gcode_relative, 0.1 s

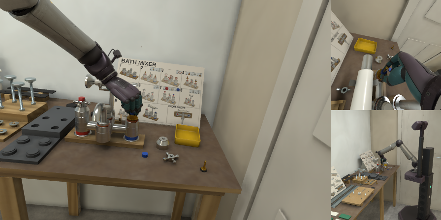R 640 -9 130, 30 -6 -95, -8 -100 4, 7, tips 15 31 124, 15 62 125, 6 44 68, -9 40 60, -21 40 54. Base. Camera 35 -284 407, 90 23 -36, 29 -95 12

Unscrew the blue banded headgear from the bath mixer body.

G91 G1 X1.3 Y-0.9 Z-0.1 A0.0 B0.1 C9.1 S0.0
M100 (ring) -1.0 1.0 0.2
M100 (little) 0.1 1.2 -0.5
